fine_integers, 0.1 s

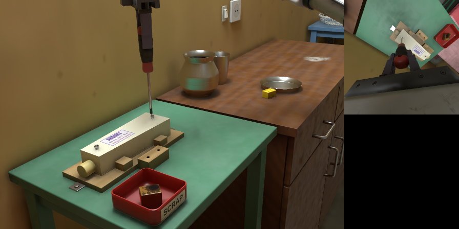R 753 151 1017, 0 0 -100, -77 64 0, 31. Base. Camera 243 770 1179, 54 -75 -39, -82 -57 -3
75285,15143,101742,13366,-28396,4,3090,0,0,0

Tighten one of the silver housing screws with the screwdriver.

75082,15241,101842,20469,-23792,17,2140,7,0,0
